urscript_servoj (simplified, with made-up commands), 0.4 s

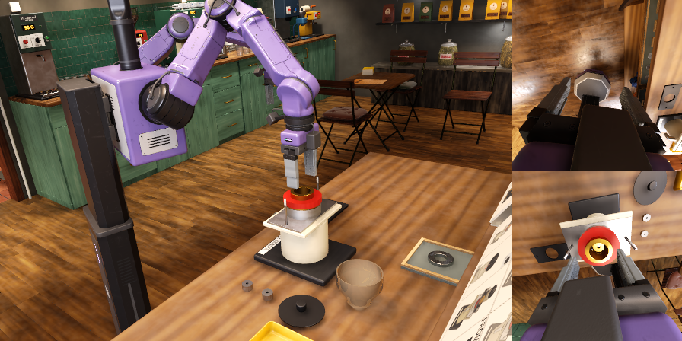R joints 142 -4 -67 123 64 -64 -7, 266 -538 227, 0 0 -100, -93 -37 0, 72. L joints 130 -7 29 64 5 -82 55, 586 35 254, 0 0 -100, 0 -100 0, 94. Torso joints 773. Base. Camera -288 -1295 633, 46 81 -38, 85 -52 -8
right: servoj([2.4849, -0.0759, -1.1771, 2.1405, 1.1103, -1.1213, -0.1225])
right: rq_move(60)
left: servoj([2.2736, -0.1278, 0.5034, 1.1120, 0.0908, -1.4357, 0.9567])
left: rq_move(0)
set_torso([0.773])
set_base([0.000, 0.000, 0.0000])

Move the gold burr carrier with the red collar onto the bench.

right: servoj([2.4820, -0.0659, -1.1878, 2.1382, 1.1104, -1.1243, -0.1010])
set_base([0.000, 0.000, 0.0003])
